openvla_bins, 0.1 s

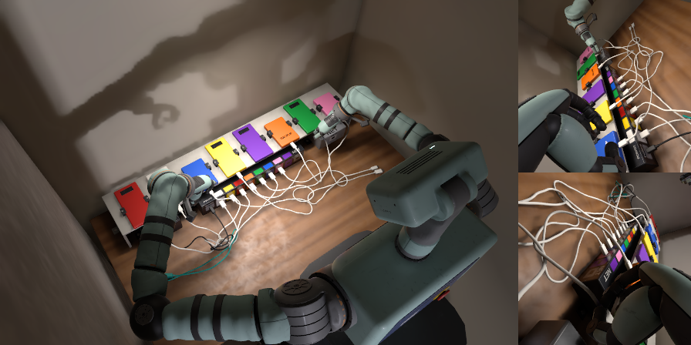R 213 -131 1494, -20 30 93, -82 47 -32, 0, tips 17 32 89, 17 45 91, 5 37 55. L -156 67 1177, -9 48 87, -66 63 -42, 9, tips 15 -24 90, 14 -55 92, 5 -36 62. Base. Camera 2074, 2 -54 -84

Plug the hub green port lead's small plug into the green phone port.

129 130 127 128 128 128 0 127 124 130 127 132 130 128 128 129 128 128 128 128 128 128 29 128 128 128 128 128 128 128 128 128 128 128 128
